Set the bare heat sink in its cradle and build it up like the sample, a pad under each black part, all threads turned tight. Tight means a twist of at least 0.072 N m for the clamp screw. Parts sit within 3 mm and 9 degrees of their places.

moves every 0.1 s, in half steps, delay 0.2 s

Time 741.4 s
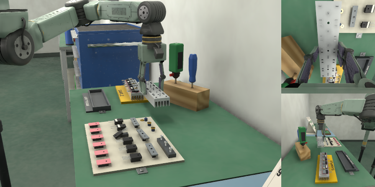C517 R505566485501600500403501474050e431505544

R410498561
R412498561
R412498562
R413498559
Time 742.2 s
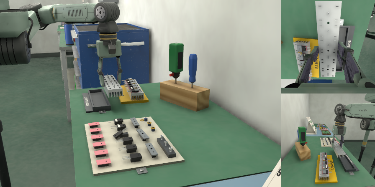C517 R467567511500600500403500474050e381511548

R475538518
R491536509
R497520501
R500504500
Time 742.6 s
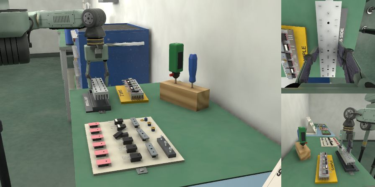C517 R458574517500600500403500474050e372516546

hold
hold
R498500499
R498506499
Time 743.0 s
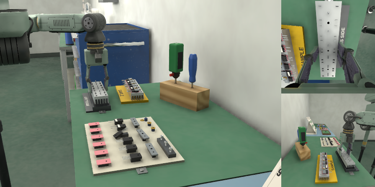C517 R458576517500600500403500474050e372517546

R500512500
R500516500
R500518500
R500516500
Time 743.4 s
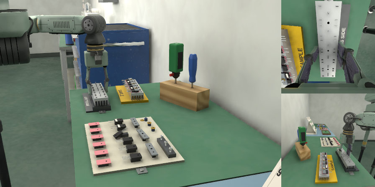C517 R457579517500600500403500474050e372518546

R500508500
hold
hold
R500502500500500500510
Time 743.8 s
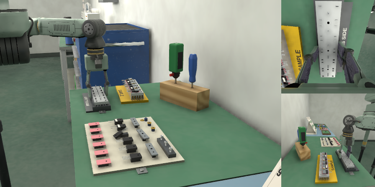C517 R457581517500600500403500474050e372519546

R500502500500500500506
hold
hold
hold
hold
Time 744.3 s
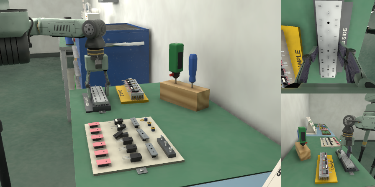C517 R457581517500600500403500475056e372519546

R503500499 B499500500
R505500498 B497501500
R510498498 B495502500
R514498498 B493503500
R520500497 B491504500
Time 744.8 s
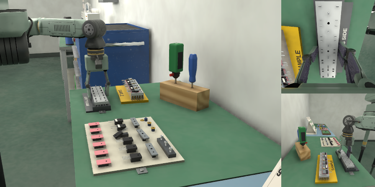C517 R457581517500600500403500474056e372519547

R524500497 B489504500
R526500498 B488505500
R527500496 B487505500
R531500496 B486505500
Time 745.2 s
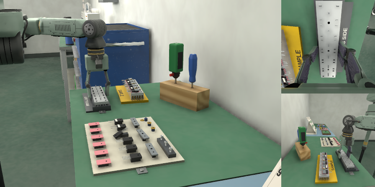C517 R457581517500600500403500474056e373519549

R532500494 B485505500
R530500493 B486506500
R530500495 B486506500
R527500496 B487505500
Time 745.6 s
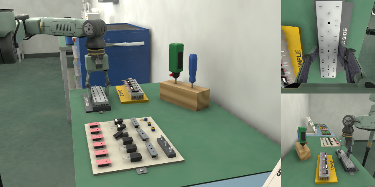C517 R458581517500600500403500475056e375519552

R524500497 B488504500
R521500498 B490504500
R517500498 B492503500
R513500497 B494502500
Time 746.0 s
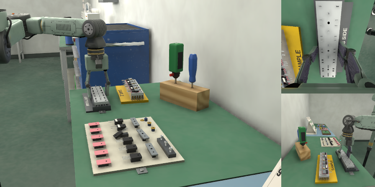C517 R458581517500600500403500474056e375518553

hold
R503500499
hold
hold
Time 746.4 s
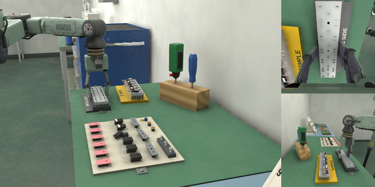C517 R458581517500600500403500474056e375518554

hold
R499478497
R501456489500500500484
R502448461
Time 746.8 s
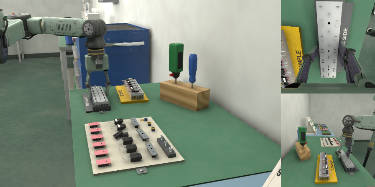C517 R458579517500600500403500474056e375517554

R504456430
R507474407
R508490394
R508500392
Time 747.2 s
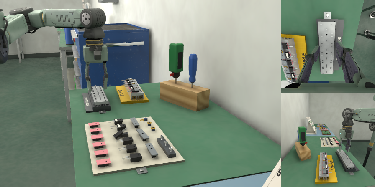C517 R459570504500600500403500474040e383511553

R508500392
R508500394
R506500393
R506502393
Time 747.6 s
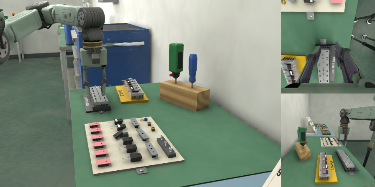C517 R461570480500600501403500474040e404506550

R508504396
R508514410
R504526430
R502536461
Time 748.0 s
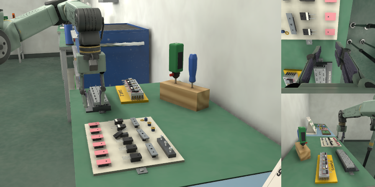C517 R463572458500600501403500474040e425503540

R502538483
R502524496
R500508500
hold
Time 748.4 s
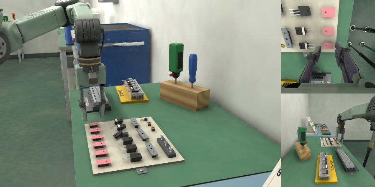C517 R463578453500600500403500474040e432505537

hold
R500506500
R500512500
R500516500
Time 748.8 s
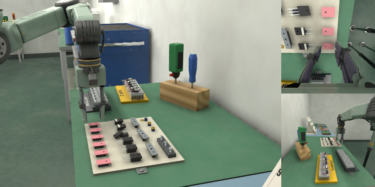C517 R463579453500600500403500474040e432505537

R500518500
R500518500
R500514500
hold
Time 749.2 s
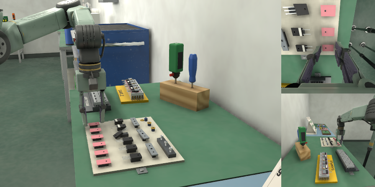C517 R463583453500600500403500474040e433507537

R500502500
R500500500500500500491
hold
hold
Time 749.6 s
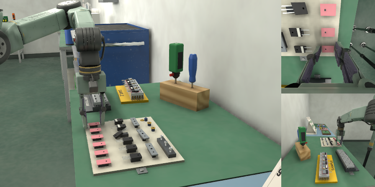C517 R463584453500600500403500475039e433507537

hold
hold
hold
R500480500500500500497
R500458504
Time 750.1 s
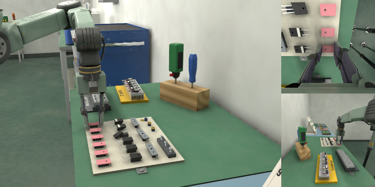C517 R463584453500600500403500475033e433507537

R497442528
R493440553
R489458578
R486482592e405516548
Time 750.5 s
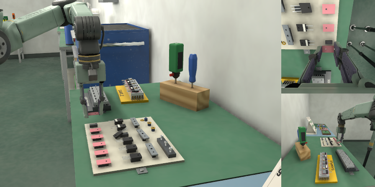C517 R462572458500600500403500474033e424503540

R487498599
R486502601
R485500603
R484500604
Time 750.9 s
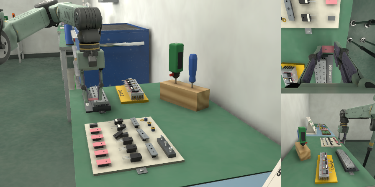C517 R459570479500600499403500475033e403507550

R486500601
R486500601
R486500601
R487502604
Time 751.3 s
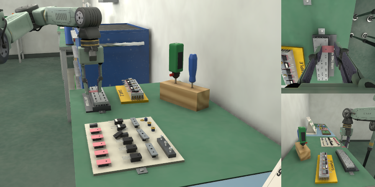C517 R456570501500600499403500475033e381511553

R488502602
R487500599
R486502596
R489506587
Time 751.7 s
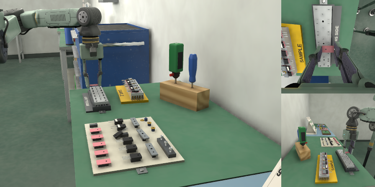C517 R452570523500600499403500475033e367514552

R493514562
R495518536
R497512514
R500504504
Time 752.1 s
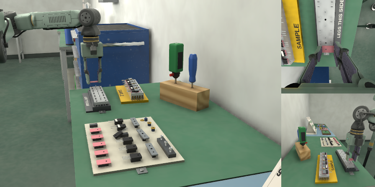C517 R450573537500600499403499475033e361517551

hold
hold
R501502498
R503506499
R502512501
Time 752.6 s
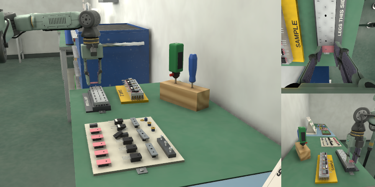C517 R450574537500600500403500474033e361517551

R500518500
R498520499
R500518500
R500510500
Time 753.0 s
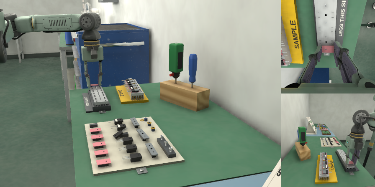C517 R450577537500600500403500475033e361519552

hold
hold
R500502500500502500505
R500500500
hold
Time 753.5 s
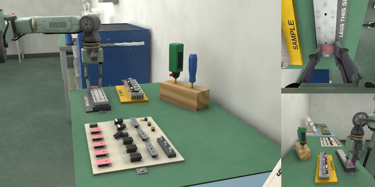C517 R450578537500600500403500475033e361519552

hold
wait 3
R501498498
R501480494
R501464485500500500503
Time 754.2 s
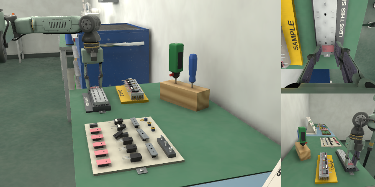C517 R450578537500600500403500475038e361519552

R508464454
R513474423
R516486403
R514496399
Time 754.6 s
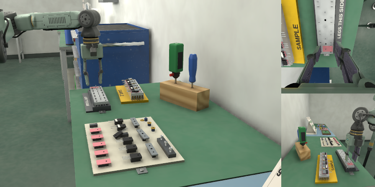C517 R452572530500600500403500475041e365515552

R516500396
R516500396
R516500396
R516500396
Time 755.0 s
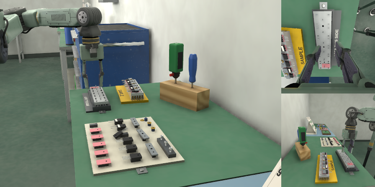C517 R455570509500600501403500475041e379511553

R516500398
R516500396
R515500397
R516500396
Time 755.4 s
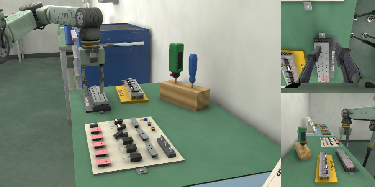C517 R459570487500600501403500475041e399507551

R517500396e607490458
R516500398
R516502396
R515506402
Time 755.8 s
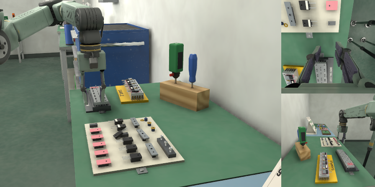C517 R462570464500600501403500475041e423503542

R514516417
R511526436
R505534464
R501536485
